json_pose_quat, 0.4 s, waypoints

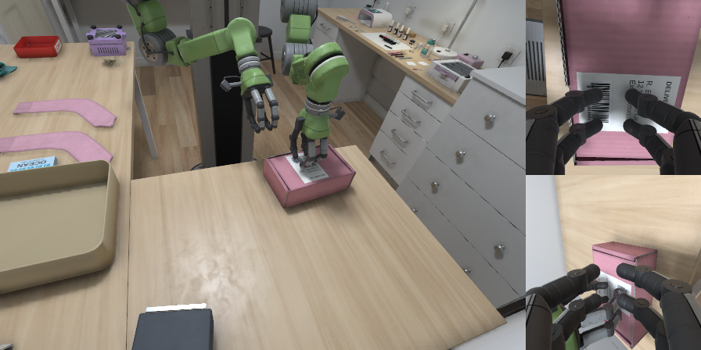R 424 -7 153, 74 8 -67, -66 -7 -75, 16, tips 18 -21 146, 18 11 146, -18 11 146, -18 -21 147. L 503 91 89, 3 0 -100, 99 11 3, 22, tips 19 19 146, 18 -19 146, -18 -19 146, -18 19 147. Base. Camera 973 -227 566, -65 27 -71, 31 95 8
{"right": {"position": [0.424, -0.007, 0.153], "rotation": [0.305, -0.680, 0.609, -0.272], "gripper": 0.016, "thumb": [0.018, -0.021, 0.146], "index": [0.018, 0.011, 0.146], "middle": [-0.018, 0.011, 0.146], "ring": [-0.018, -0.021, 0.147]}, "left": {"position": [0.503, 0.091, 0.089], "rotation": [0.011, 0.668, 0.744, 0.011], "gripper": 0.022, "thumb": [0.019, 0.019, 0.146], "index": [0.018, -0.019, 0.146], "middle": [-0.018, -0.019, 0.146], "ring": [-0.018, 0.019, 0.147]}, "base": [0.000, 0.000, 0.000]}

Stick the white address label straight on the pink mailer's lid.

{"right": {"position": [0.425, -0.007, 0.152], "rotation": [0.304, -0.680, 0.609, -0.272], "gripper": 0.015, "thumb": [0.018, -0.020, 0.146], "ring": [-0.018, -0.021, 0.148]}, "left": {"position": [0.501, 0.090, 0.076], "rotation": [0.009, 0.668, 0.744, 0.010], "index": [0.018, -0.019, 0.147], "middle": [-0.018, -0.020, 0.146], "ring": [-0.018, 0.018, 0.147]}}
